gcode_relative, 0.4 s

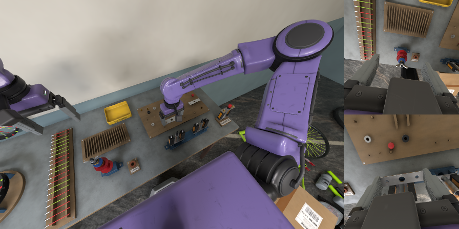R 406 -179 120, 1 0 -100, 3 -100 0, 89. L 443 201 312, 0 0 -100, 0 -100 0, 94. Base. Head -27 55. Camera 115 -33 620, 52 -26 -82, -45 -89 0

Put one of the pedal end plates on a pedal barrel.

T1 G91 G1 X-54.5 Y7.8 Z16.8 A0.0 B0.0 C0.0 S79.2
